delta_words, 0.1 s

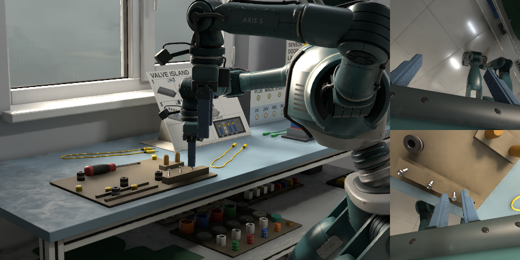R -3 421 1565, 0 100 1, 3 -1 100, 22. L 23 216 1072, 0 100 0, 8 0 100, 110. Base. Camera 475, 0 21 98, 100 -1 0

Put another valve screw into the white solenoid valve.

R right 0 close 22 L right 0
